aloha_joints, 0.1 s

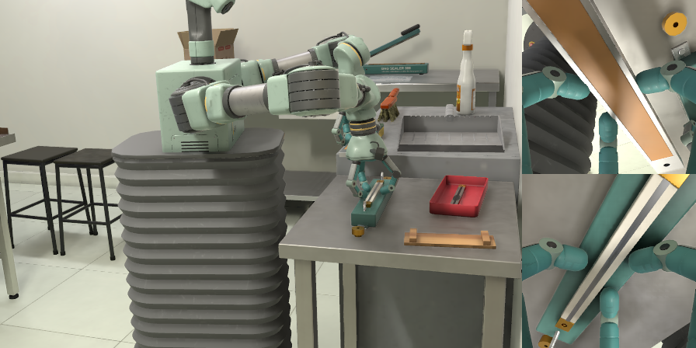R joints 104 42 -106 121 -120 95 62, 449 -187 31, 11 -2 -99, -97 22 -12, 38, tips 0 -28 132, 23 14 131, -23 14 131. L joints 102 20 -88 112 -114 112 43, 410 33 105, 0 0 -100, 97 -23 0, 40, tips 0 33 134, 22 -13 132, -22 -13 132. Torso joints 360. Base. Camera 377 -1649 483, -12 96 -26, 99 11 -5
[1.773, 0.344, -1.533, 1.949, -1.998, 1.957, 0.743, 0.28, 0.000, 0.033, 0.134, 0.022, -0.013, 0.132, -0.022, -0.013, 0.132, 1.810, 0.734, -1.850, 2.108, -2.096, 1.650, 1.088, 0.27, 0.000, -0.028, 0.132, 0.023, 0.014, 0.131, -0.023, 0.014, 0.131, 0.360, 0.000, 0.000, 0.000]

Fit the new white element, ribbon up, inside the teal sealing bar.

[1.771, 0.318, -1.534, 1.927, -2.001, 1.955, 0.748, 0.17, 0.000, 0.022, 0.128, 0.018, -0.005, 0.128, -0.018, -0.005, 0.128, 1.864, 0.750, -1.832, 2.113, -2.053, 1.688, 1.050, 0.32, 0.000, -0.029, 0.132, 0.027, 0.015, 0.133, -0.028, 0.016, 0.132, 0.360, 0.000, 0.000, 0.000]
